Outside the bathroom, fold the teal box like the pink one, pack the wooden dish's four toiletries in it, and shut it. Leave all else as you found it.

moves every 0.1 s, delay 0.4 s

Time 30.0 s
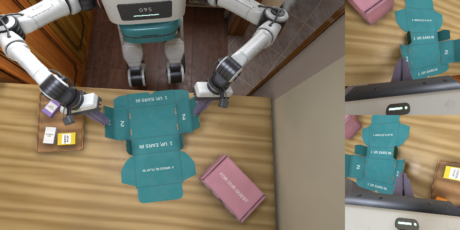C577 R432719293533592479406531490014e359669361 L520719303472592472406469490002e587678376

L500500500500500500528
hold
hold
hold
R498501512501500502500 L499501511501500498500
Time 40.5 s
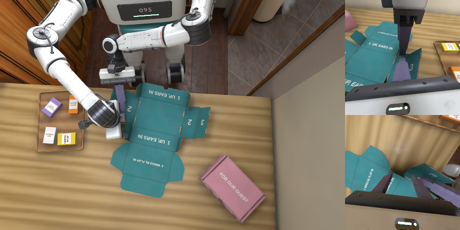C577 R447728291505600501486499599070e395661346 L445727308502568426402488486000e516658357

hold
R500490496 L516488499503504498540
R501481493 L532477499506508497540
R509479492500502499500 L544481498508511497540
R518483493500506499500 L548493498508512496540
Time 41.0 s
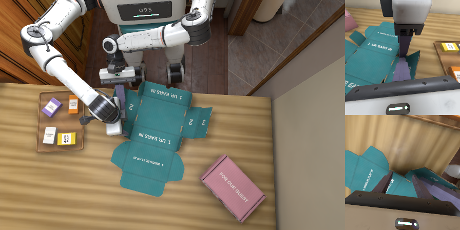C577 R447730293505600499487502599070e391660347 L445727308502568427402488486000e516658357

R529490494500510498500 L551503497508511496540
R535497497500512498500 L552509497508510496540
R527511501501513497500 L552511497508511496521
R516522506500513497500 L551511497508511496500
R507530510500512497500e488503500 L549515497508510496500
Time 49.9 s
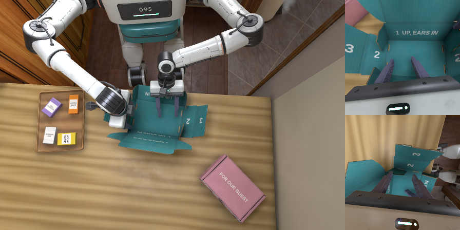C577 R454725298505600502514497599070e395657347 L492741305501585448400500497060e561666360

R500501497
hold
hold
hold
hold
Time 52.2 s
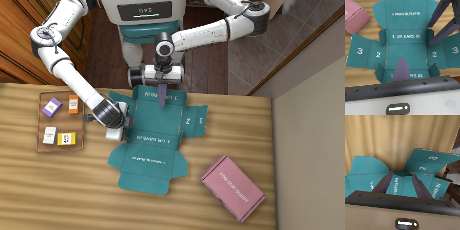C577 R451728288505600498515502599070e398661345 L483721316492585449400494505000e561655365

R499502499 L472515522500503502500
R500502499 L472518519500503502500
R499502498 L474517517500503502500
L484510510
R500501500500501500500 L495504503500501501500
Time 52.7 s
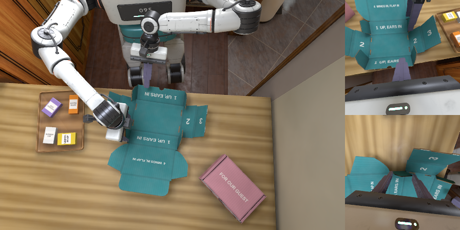C577 R451728287504600497515503599070e398660345 L467723334485584448401490512000e549652362

hold
hold
hold
hold
R500499501
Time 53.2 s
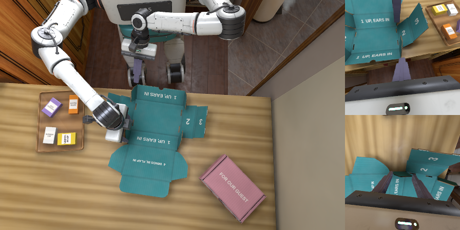C577 R451729286505600497516503599070e398660345 L458729340482584449402488515000e542654359

R499498502
hold
hold
L500500500
R500501500 L499501499
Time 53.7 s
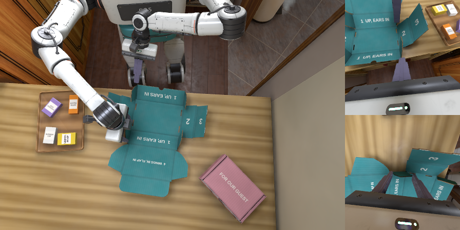C577 R451729286504600497516503599070e398660345 L458729340481584449402488516000e542654359

R501503503500499500500 L497503494500499500500
R502505505 L496506489
R503505505 L497507488501499500500
R503504506500499500500 L499505488500499500500e499502499
R502503508 L500501484496499500500e499498501
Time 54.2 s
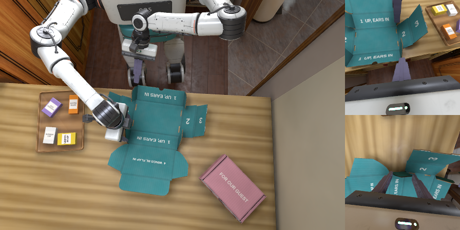C577 R451729287505600497516503599070e397660345 L458729339482584449402488515000e542654359

R502502509503499500500 L501499480493499500500
R502501510 L504499478492499501500
R502501511504500500500 L506499480493498501500
L505501486495498500500
L502503492
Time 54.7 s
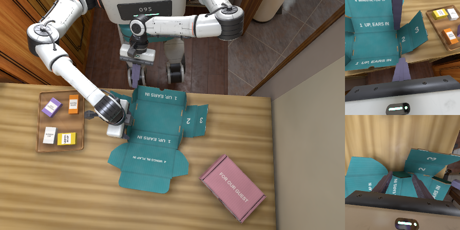C577 R452729289505600495515505599071e396659346 L456729334482582445402488515000e541654359

hold
L502504494500500500500
hold
hold
R501507504 L503505494
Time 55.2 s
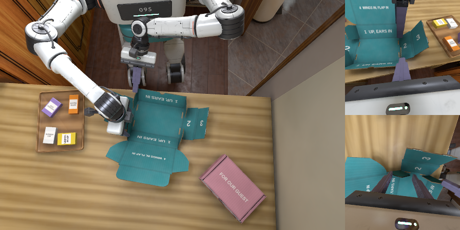C577 R452727292505600496515504599071e395658347 L457727329481576438402488514000e541654359

R503505508505501499500 L504504489497501500500
R506503513506502499500 L506503483494502500500
R507503516508502499500 L506503480493500500500
R506504515508501499500 L504505480492499501500
R503505510507500500500 L502507485495499500500
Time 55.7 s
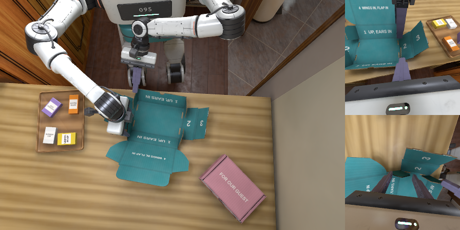C577 R452727292505600496516503599071e395658347 L457727327480575437402487516000e542654359

hold
R501507502503499500500
R500507502
hold
R500507502
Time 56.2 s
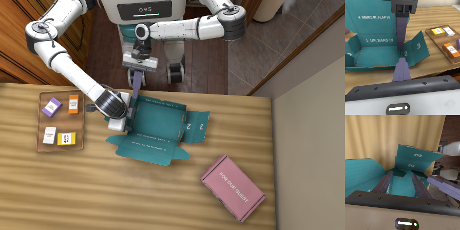C577 R454725298506600503518496598070e396657347 L458725321478567430403487518000e543655359

R501507506502503500500 L504509497501500499500
R502508511501506501500 L504509495501501499500
R502509513499504501500 L504509495501501499500
R501511512498501501500 L504509495501501499500
R500513508498500501500 L503509495502502498500
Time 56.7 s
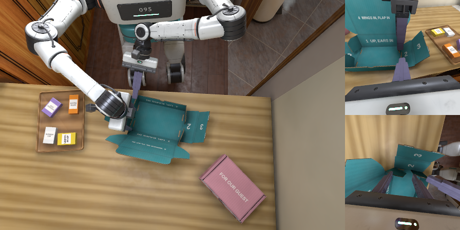C577 R455725299507600503519496598070e395657347 L457725321477567429403487519000e543655359

R500515505499501501500 L503509495502502498500
R499514504
hold
hold
R500513504503500501493 L513491494504499499540
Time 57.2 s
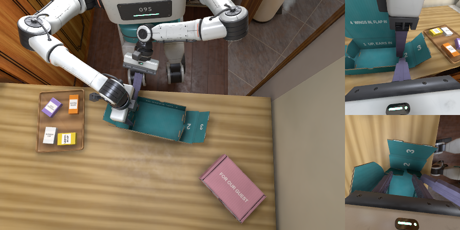C577 R456727303506600495523503597069e391654350 L457725320474567430404487523000e545656359

L523474491507499500540
L533471488508499501540
L540477486508499501540
R500514503 L546487483508500501540
L549493481508500500540
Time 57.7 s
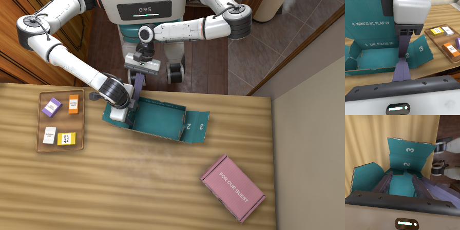C577 R456727303506600496524503597069e391654350 L461722318475569432403487522000e548655360

L550496480508499500520
L550496480508499500500e529511518
L550496480508500500500e524511516
L549496480508500500500e519511513
L550497480508499500500e515511510
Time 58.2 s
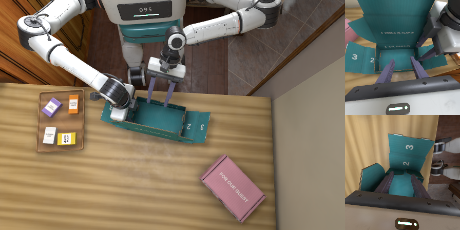C577 R456727303506600497524502597062e391654350 L487712309474579444403482519058e575658372

L550497481507499501500e512510508
L550500482506500501500e512510509
L551503484504500501500
L552506485502499502500
L550509487500500502500
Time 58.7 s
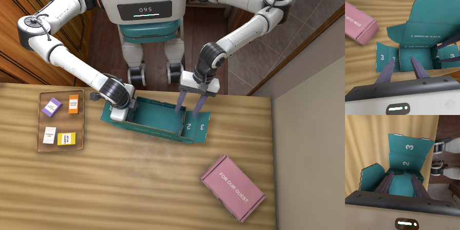C577 R456727303506600497524502597062e392654350 L511710299474586456404478515058e584663378

L543518490500502502500
L531526492500504502500
L508530498501505503500
L486527504501505504500
L469514507501503507500e500504498
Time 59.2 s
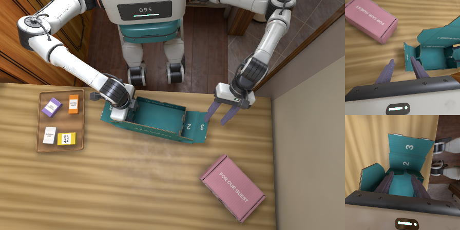C577 R456727304506600497524502597062e392654350 L539713292470587460405473515058e591670384

L460501508502501510500
L458496509502500513500
L460498508501499515500
L466502507500498515500
L471506506499497515500
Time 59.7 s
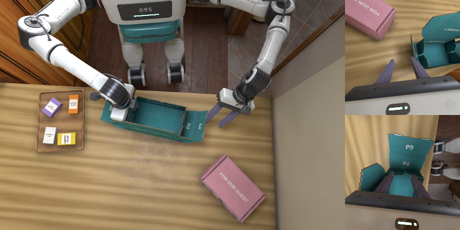C577 R456727304506600497524502597062e392654350 L533723294456583465410462521058e594677385

L476509505498497510500
L480510504497498503500
L481508503497499497500e499494499
L482505503497499494500
L481504504497500492500
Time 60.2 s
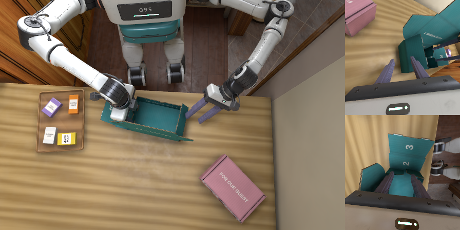C577 R456727304505600497524502597061e392654350 L516724298439570462421441518058e596682387

L483503503498500490500
L486503502498500488500
L489503502498501485500
L494506500497501483500
L499509499496500482500
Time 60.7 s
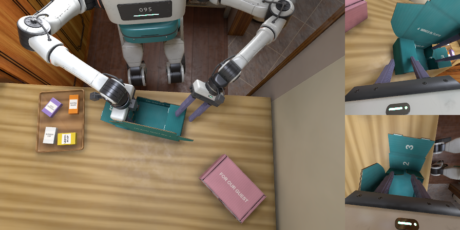C577 R456727304505600497524502597061e392654350 L506726300447572456416450520058e593679384

L502514499496500482500e482483486
L505517498497500483500
L509518496497500484500
R499512501 L511516496497500486500
L508510497498500491500
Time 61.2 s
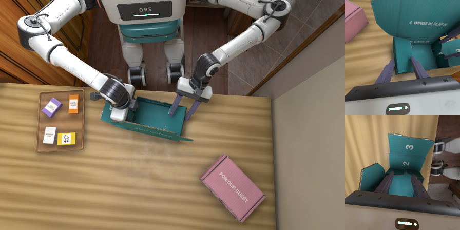C577 R456727304505600497524502597061e392654350 L503730301471582451405480523058e585669376

hold
hold
L500501499
hold
hold
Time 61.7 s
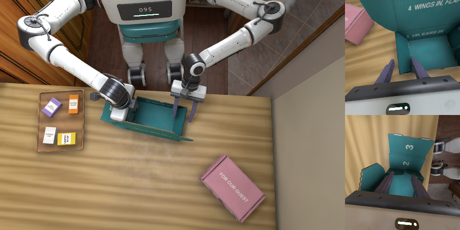C577 R456727304506600497524502597061e392654350 L507736300487584447403500523058e580667372

L500502498
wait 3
R499512501501499501485 L503503498500500500460
L506503497500500500460
L505503497500500500460
hold
L502501499500499499461
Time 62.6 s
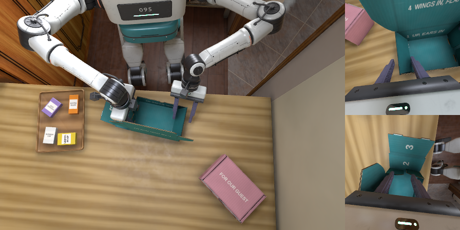C577 R456727304506600497524502597061e392654350 L507736300487584447403500523058e580667372

R497509499500499501500
R499500500498492501500
R501489501496485501500e498492505
R506481501495482500500
R511479500495481499500
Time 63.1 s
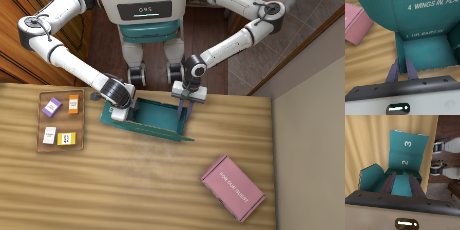C577 R457727304506600497523501597047e392654349 L507736299486584447403499523022e580668373

R517488496495481499500
R522495493495482500500
R526499491495482500500
R527501490495482499500
R527501490495482499500 L500500500500500500492
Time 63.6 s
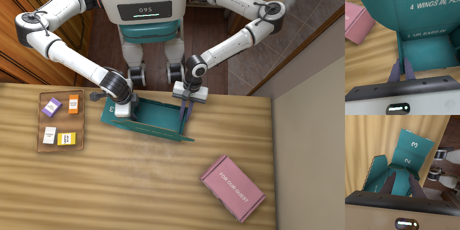C577 R460720304508599492495509599046e392652351 L509736299488584447403500523013e581667373

R526501490495482499500
R527501491496482499500 L500501500500500500504
R526501490495482499500 L500501500500500500504
R527501490495482499500
R527501491495482498500 L500500500
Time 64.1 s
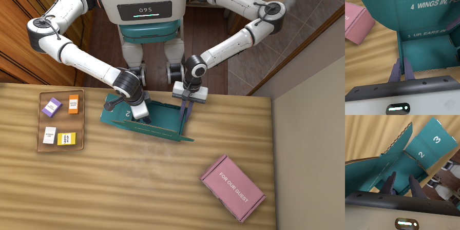C577 R472720299512598487465517592046e400654348 L509736299488584447403500523011e581667373

R527501491495482499500
R527501491495482499500
R527501491495482499500
R526501491495482499500
R527501491495482499500
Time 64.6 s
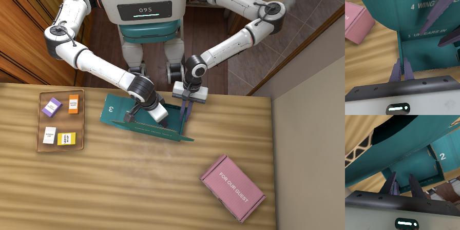C577 R487720294519597484436525573046e411659345 L509737299488584447403500523009e581667373

R527501491495482499500
R527501491495482499500
R525501492495483499500
R516500495497490499500
hold
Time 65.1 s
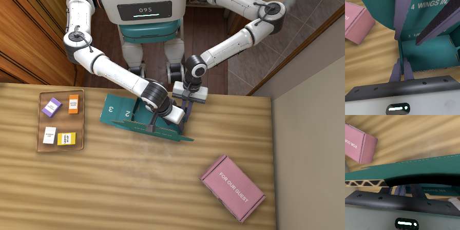C577 R502721289526595483416531544046e424665344 L509737299488584447403500523009e581667373

hold
R500500499499500500500
hold
R500500500
hold
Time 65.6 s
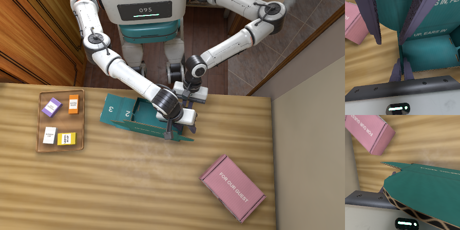C577 R512721286531594484409534522046e435669346 L509737299488584447403500523009e581667373

L500499501
hold
hold
hold
R500507500 L500500499500500500507
R500514500
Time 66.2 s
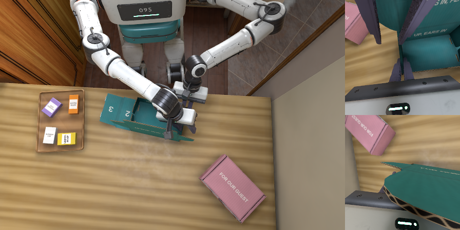C577 R512721286531594483409534522046e435669346 L509736299488584447403500523009e581667373

R500515500 L500500500
R500516500
R500519500
R500522500
R500525500
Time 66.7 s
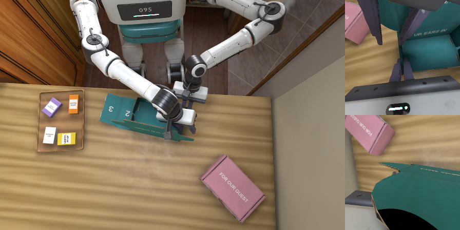C577 R512723286531593483409535522045e434670345 L509737299488584447403500523009e581667373

R500526500
R500527500
hold
hold
L501502498
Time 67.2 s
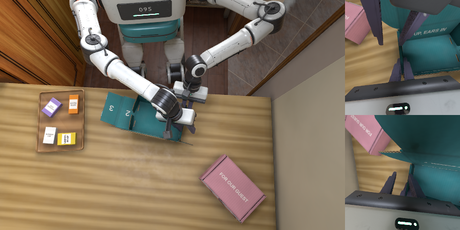C577 R512723286532593482409535522043e433670345 L509737299488584447403500523009e581668373

R501527500501499501500
hold
hold
L500502498500500500510
L500502498501500500505
hold
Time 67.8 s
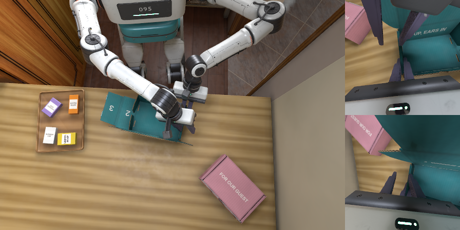C577 R512723286532593482409535522043e433670345 L509737299488584447403501523009e581668373

hold
hold
L501502498500500500500
hold
hold
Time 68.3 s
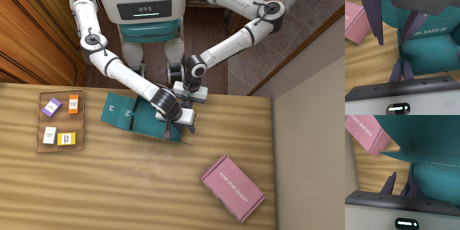C577 R511723286532593483409535522043e433670345 L509737299488584447403500523019e580668372

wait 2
L502503497
L502504496
hold
L502503496500500500500
hold
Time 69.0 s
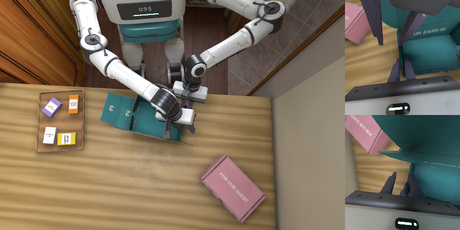C577 R511723286532593483409535522043e433670345 L509737299488584447403501523014e580668372

hold
R501528500
R501529500
R501530500
R501531500
R501533500
R501534500
hold
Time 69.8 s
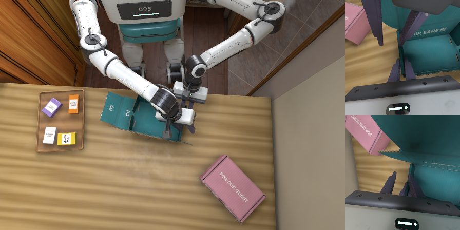C577 R511723286532593482409536522043e433670345 L509737299487584447403500523014e581668372

hold
hold
R501533500 L502504497501500500486
R501532500 L501506497
R501531500 L501508496
R501530500 L501510496
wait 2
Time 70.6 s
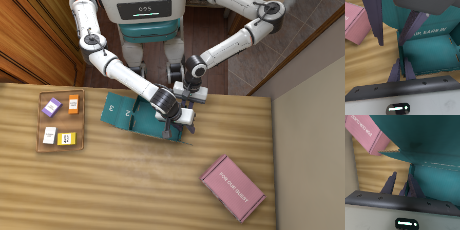C577 R511723286532593482409536522043e432670345 L509737299487584447403500523014e581668372

hold
R501531500 L501507497500500500505
R501533500 L501504498
R501534500 L501501498
R501535500 L501498499
hold
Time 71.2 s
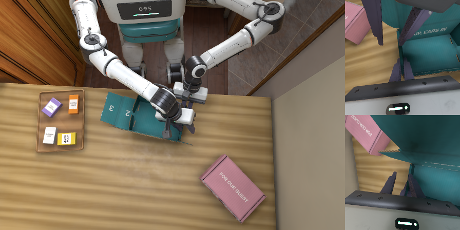C577 R511723286532593482409536522043e433670345 L509737299487584447403500523009e581669372

L501501498
hold
hold
hold
hold
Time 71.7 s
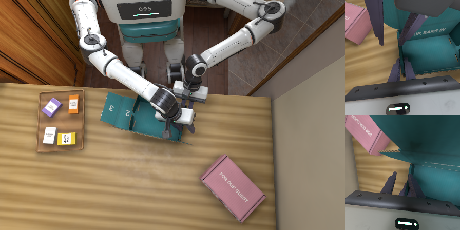C577 R511723286532593482409536522042e432670344 L509736299487583446403500523014e581668373

hold
L500503496
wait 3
R502526500 L501503497501500500492
R502516499 L502503497
R502506500
R502498500 L502501499
R501496500
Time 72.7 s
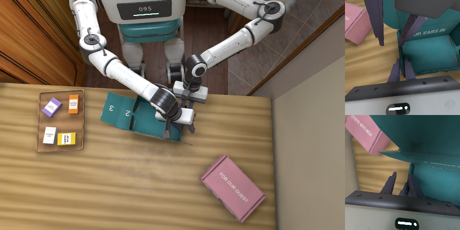C577 R511723286532593482409536522043e433670345 L509736299487584446403500523014e581668373

hold
L500501500500500500497
hold
hold
hold
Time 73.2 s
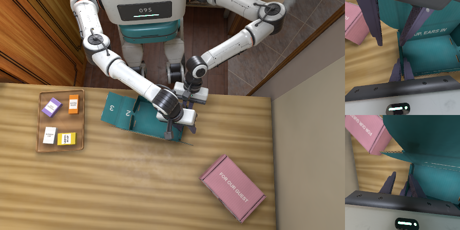C577 R512722286531594484408534522046e435670346 L509737298487584447403500523009e581668373

hold
R501501499 L500500501
L499500503
hold
R500501500
hold
L500500500
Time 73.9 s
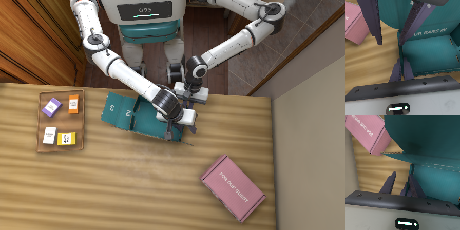C577 R512722286531594484409534522046e435670346 L509737299487584447403500523009e581668373

R500502500
R500508500 L500502499
R500513500 L500503499
R499515500 L500504499
R500519500 L500506498
R500522500 L500508498
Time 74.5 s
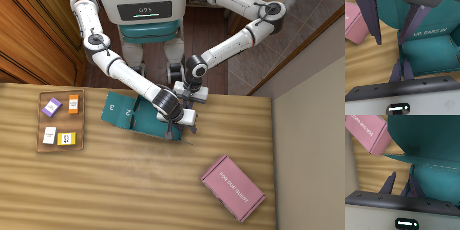C577 R512722286531594484409534522046e435670346 L509737299488584447403500523009e581668373

R500524500 L500509497
R500526500 L500511497
R501528500 L499512497
R501529500 L499514497
R501530500 L499515496
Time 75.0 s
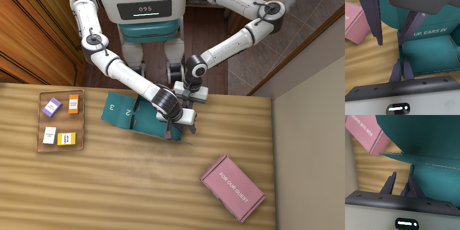C577 R512723286532593482409535522044e434671345 L509737299488584447403500523009e581668373

R501531500 L499517496
R501532500 L499518496
hold
hold
R502533500 L500508498502500500510
